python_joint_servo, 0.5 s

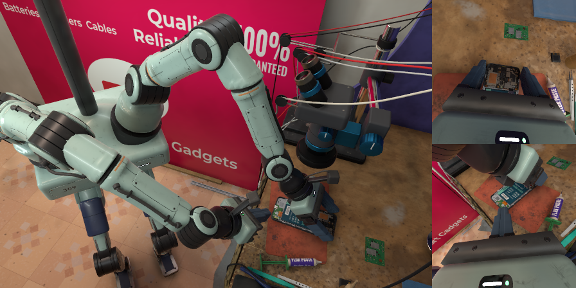R joints -38 62 -4 68 52 43 74, 349 323 807, -14 81 -57, 98 17 0, 0. L joints 2 26 -28 108 44 -18 148, 415 478 773, 51 49 -71, 69 -72 0, 75. Torso joints 230. Camera 693 47 1534, -62 27 -74, 40 92 0
right.servo_j([-0.658, 1.087, -0.073, 1.188, 0.907, 0.743, 1.296])
right.gripper.move(0.000)
left.servo_j([0.026, 0.448, -0.496, 1.883, 0.772, -0.310, 2.578])
left.gripper.move(0.075)
torso.move(0.230)

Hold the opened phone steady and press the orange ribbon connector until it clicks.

right.servo_j([-0.667, 1.005, -0.116, 1.249, 0.925, 0.784, 1.289])
right.gripper.move(0.085)
left.servo_j([-0.046, 0.411, -0.560, 1.902, 0.853, -0.291, 2.505])
left.gripper.move(0.094)
